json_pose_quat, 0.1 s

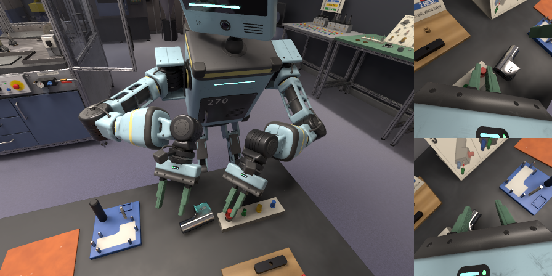R 579 -304 96, 55 -33 -76, -51 -86 0, 54. L 603 -145 58, 47 -54 -70, -76 -66 0, 12. Base. Camera 895 -279 564, -77 17 -62, 22 98 0
{"right": {"position": [0.579, -0.304, 0.096], "rotation": [0.093, 0.906, -0.248, 0.331], "gripper": 0.054}, "left": {"position": [0.603, -0.145, 0.058], "rotation": [0.160, 0.838, -0.383, 0.354], "gripper": 0.012}, "base": [0.000, 0.000, 0.000]}

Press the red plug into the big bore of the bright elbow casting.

{"right": {"position": [0.580, -0.303, 0.096], "rotation": [0.095, 0.904, -0.256, 0.330]}, "left": {"position": [0.592, -0.133, 0.097], "rotation": [0.180, 0.846, -0.372, 0.338], "gripper": 0.000}}
